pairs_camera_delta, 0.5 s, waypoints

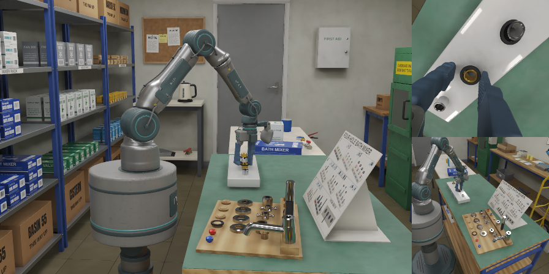R 194 115 1999, -1 99 17, 92 -6 39, 50. Base. Camera 528, 0 -98 -17

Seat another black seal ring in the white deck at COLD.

position x=+2 y=-1 z=+0 rotation rx=-0.2 ry=-0.1 rz=+0.3 | base forward=+0 left=+0 turn_left=+0.0
